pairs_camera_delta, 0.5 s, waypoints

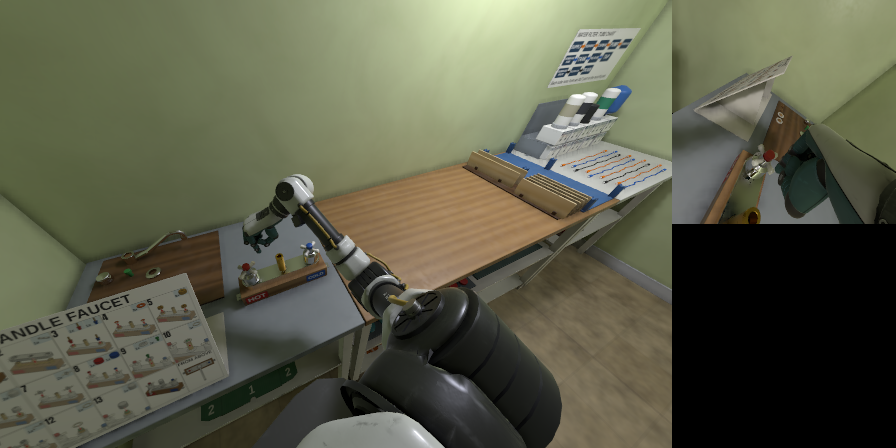R -227 75 663, -18 77 61, -92 8 -38, 0, tips 21 44 80, 17 48 124, 6 44 74, -10 40 66, -22 39 60. Base. Head -48 42. Camera 689, 0 -74 -67

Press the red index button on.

position x=-45 y=+39 z=+7 rotation rx=+0.1 ry=-0.1 rz=+0.0 thumb thumb_x=+0 thumb_y=+0 thumb_z=+0 index index_x=+0 index_y=+0 index_z=+0 middle middle_x=+0 middle_y=+0 middle_z=+0 ring ring_x=+0 ring_y=+0 ring_z=+0 little little_x=+1 little_y=+0 little_z=+0 | base forward=+0 left=+0 turn_left=+0.0 | head pan=+0.1 tilt=+0.0
